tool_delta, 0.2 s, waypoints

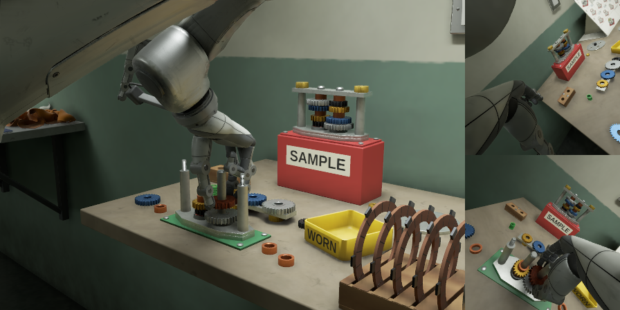R -20 243 770, 0 100 0, 70 0 72, 38, tips 14 23 134, 26 77 135, 7 77 135, -11 46 60. L -165 114 1059, 0 100 0, -92 0 -39, 104, tips 9 10 133, 25 -112 135, 6 -113 135, -11 -113 131. Camera 303, 0 23 97, 100 1 0

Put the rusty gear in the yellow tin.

R501500494500500500485t503525494i498489497m499489497r500500500 L500500500500500500500
